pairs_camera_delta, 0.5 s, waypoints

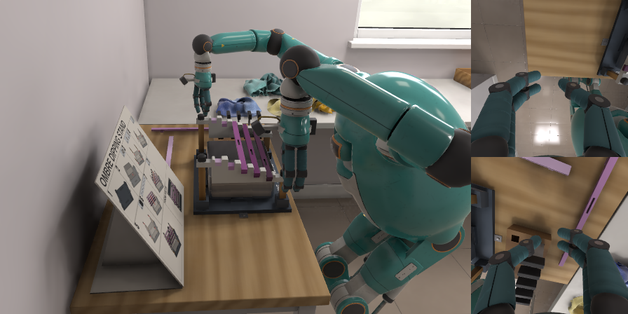R -118 -170 1541, -3 90 43, -42 -40 81, 25, tips 0 -22 145, 12 21 147, -12 20 147. L 110 46 863, -2 90 44, -8 -44 89, 27, tips 0 23 146, 12 -22 147, -12 -21 146. Base. Camera 648, 3 -90 -44

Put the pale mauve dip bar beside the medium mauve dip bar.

R: position x=-36 y=+19 z=+98 rotation rx=+0.2 ry=+17.6 rz=+8.4 grip=+1 thumb thumb_x=+0 thumb_y=+0 thumb_z=+0 index index_x=+0 index_y=+0 index_z=+0 middle middle_x=+0 middle_y=-1 middle_z=+0 | L: position x=+0 y=+0 z=+0 grip=+1 thumb thumb_x=+0 thumb_y=+0 thumb_z=+0 index index_x=+0 index_y=+0 index_z=+0 middle middle_x=+0 middle_y=+0 middle_z=+0 | base forward=+0 left=+0 turn_left=+0.0
